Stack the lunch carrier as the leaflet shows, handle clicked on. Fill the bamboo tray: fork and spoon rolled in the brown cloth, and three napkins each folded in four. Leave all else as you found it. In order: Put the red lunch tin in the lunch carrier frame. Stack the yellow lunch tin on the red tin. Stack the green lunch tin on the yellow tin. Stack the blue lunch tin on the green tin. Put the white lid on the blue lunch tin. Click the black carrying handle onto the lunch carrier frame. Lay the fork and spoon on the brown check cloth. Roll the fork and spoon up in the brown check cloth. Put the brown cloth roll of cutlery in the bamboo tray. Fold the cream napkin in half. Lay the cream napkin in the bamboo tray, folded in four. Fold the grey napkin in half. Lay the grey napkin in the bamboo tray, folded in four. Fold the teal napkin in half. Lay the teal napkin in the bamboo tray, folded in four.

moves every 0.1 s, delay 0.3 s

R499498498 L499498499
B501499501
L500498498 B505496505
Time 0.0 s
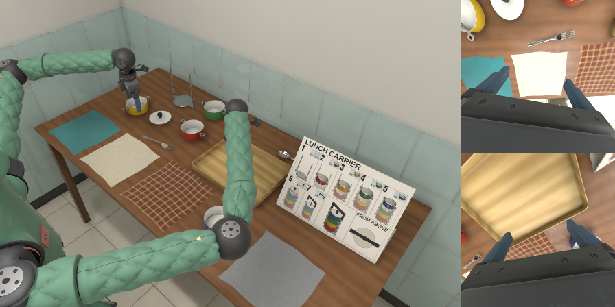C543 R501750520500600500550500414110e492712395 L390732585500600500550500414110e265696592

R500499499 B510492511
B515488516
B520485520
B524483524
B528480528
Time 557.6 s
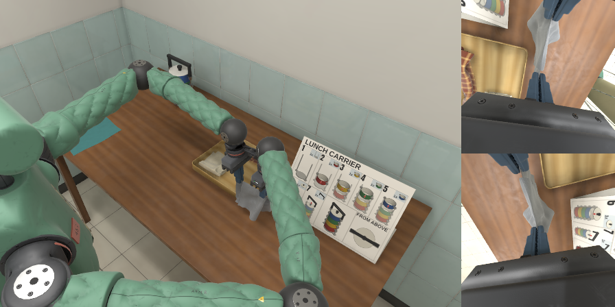C543 R522745465496600503567501574002e527689338 L502745482510599492432501426002e402686572

R497498521 L498497521501500500500
R500498521501500499500 L500498521501499499500
R503498521502500498500 L502499521502499499500
R504499521503500498500 L504499520502500498500
R505499520503500498500 L505498520502500498500
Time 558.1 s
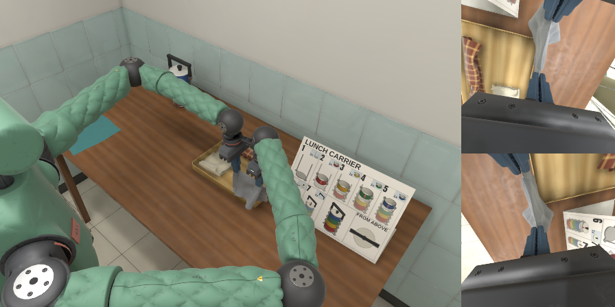C543 R520744477496600503567500574002e527689350 L500744495510599492433501426002e394686576

R505499520502500498500e498501523 L505498521503500498500e498498501
R505499521502500498500 L506498521
R506498521502501498500 L505499521502500498500
R505499521502500498500 L505499521502500498500
R505499521503500498500 L506498521502500498500
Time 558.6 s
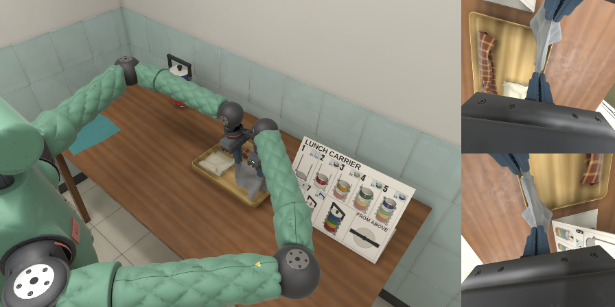C543 R523745490499600507567495574002e526688360 L503744507513599496433506426002e389685578

R505499521503500498500 L506498521502499498500
R506499521502500498500 L505499521503499498500
R506499521502500498500 L506499520503500498500
R506499521503500498500 L506499520502500498500
R507499519503500498500e495501523 L508499520502500498500
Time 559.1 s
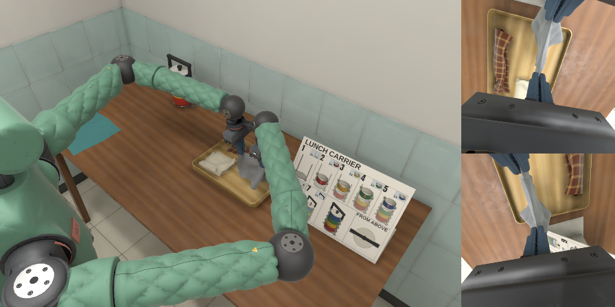C543 R526745501502599510567491574002e525689368 L506744518516599499434510426002e386685579

R510500518502501498500e494502523 L510500519502500498500e505501499
R512500517502500498500 L512501517502500498500
R513502516503500498500 L514500516503500498500
R514504515503500498500 L513503515503499498500
R514501515502500498500 L514500515
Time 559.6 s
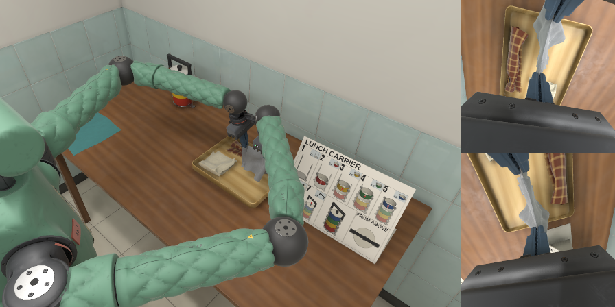C543 R531745514505599514567486573002e522689380 L511745531520598503434515426002e385685580

R508500508501500498500 L508500508501500499500
hold
hold
hold
hold
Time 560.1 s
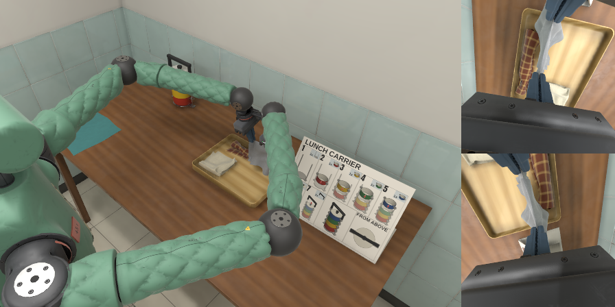C543 R537747521508598517566482573002e521691385 L518747539522597506435519426002e387686579

hold
R500499499 L500499498
R500499498
L500498497
hold
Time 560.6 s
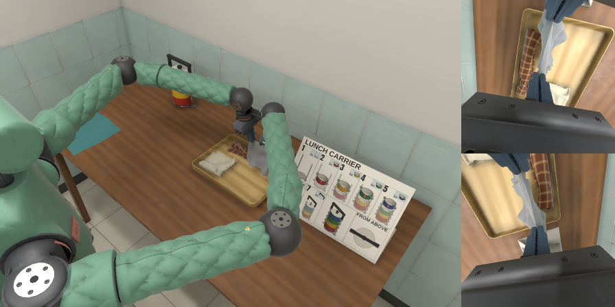C543 R537747521509598517566481573002e521691385 L518747538522597506435519427002e387686579

hold
hold
R506499506501500499500 L506500507501500499500
R513501513502500499500 L513501514502500498500
R515503516502500498500 L515502516502500498500
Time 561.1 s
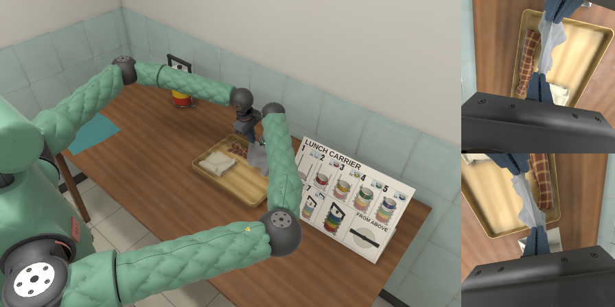C543 R537747521509598517566481573002e521691384 L518747538522597506435519427002e387686579

R515503516502500498500e491504525 L515503516502500498500e515503495
R514502515503500498500 L514502515502500498500
R513502513503501498500 L512502513503500498500
R509506509502500498500 L509506509
R505510505501500498500 L506511505501499499500
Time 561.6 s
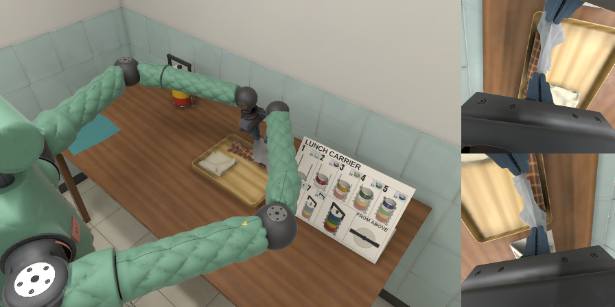C543 R545749529511597520566478572002e518691392 L525749546525596509435523427002e390687578

R501515499 L501515500
R497517495 L497517496501500499500
R493516492 L493516492
R491514489 L490513489
R488511486 L488511486e502506499
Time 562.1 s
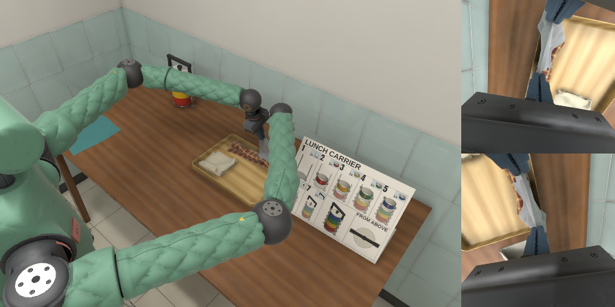C543 R548756532513597522566475571002e517696394 L528755549526596511436526427002e391690577

R486509485 L487509485
R486508484 L487508484
R487509484e502507492 L486509484
R486509484 L486509484
R487508484501500500500 L486509485
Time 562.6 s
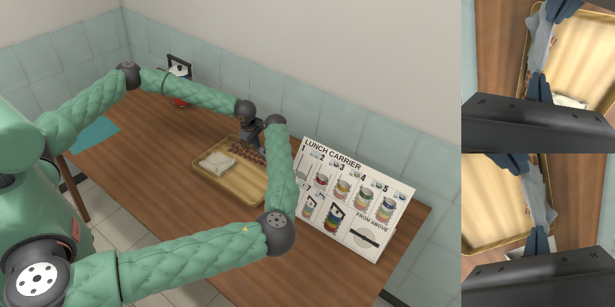C543 R543763527513597522566475571002e519699388 L523762544527596512436527428002e389692578

R486509485 L487509485
R487510485501500499500 L487510485501500499500e501506499
R486510485 L487511484
R486510485 L487510485
R487511484501500500500 L486511485501500500500
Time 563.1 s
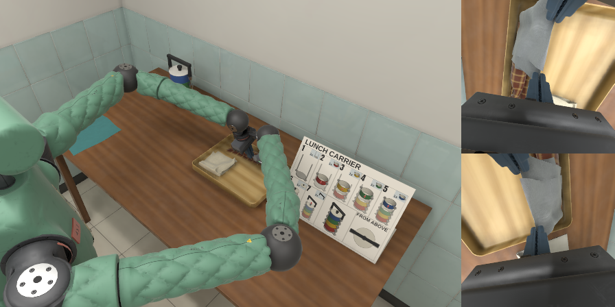C543 R535769518514596523566473571002e522702378 L515769535527595512437527428002e385695579

R487510485 L487510485501500499500
R487510484501500499500 L487510484501500499500
R486510485 L487510485501500499500
R486510485501500499500 L487510485501500499500
R487509485501500499500 L487510485502500499500e504506498
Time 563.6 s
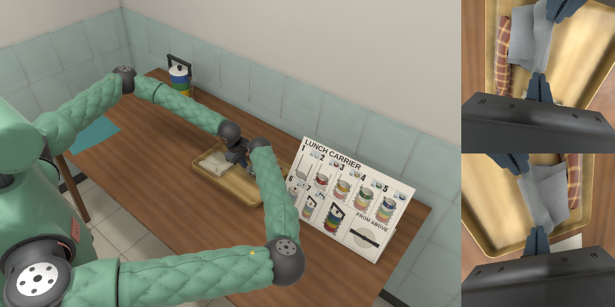C543 R528776510515596525565472570002e523705370 L508775528529595513437529428002e383698580

R488509485502500499500 L487510485502500499500
R487510485502500499500 L487509485501500499500
R488509486501500499500e500506494 L488509487501500499500
R490506490501500499500 L491506489501500499500
R493504492 L493504491501500499500
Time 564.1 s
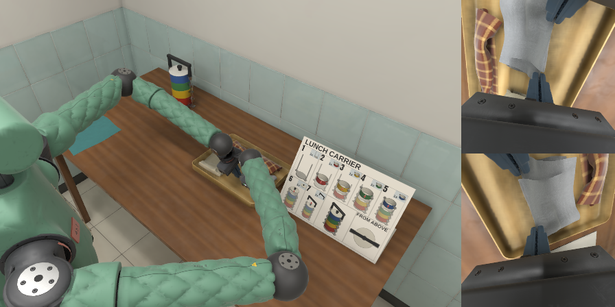C543 R521782502517595527565468569002e524709362 L501782520531594516438533429002e382701580

R494504493 L494503493
hold
R499499498 L499499498
hold
hold
